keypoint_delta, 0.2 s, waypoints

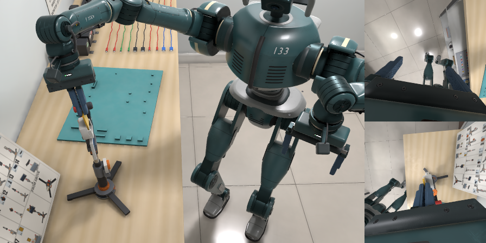R -256 605 637, 15 96 -24, -96 9 -25, 3. L 312 672 531, 0 100 0, -85 0 53, 110. Base. Camera 1025, 0 71 70, 100 0 0

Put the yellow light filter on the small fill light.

R501505499496501500505500502 L500500500 B500500500
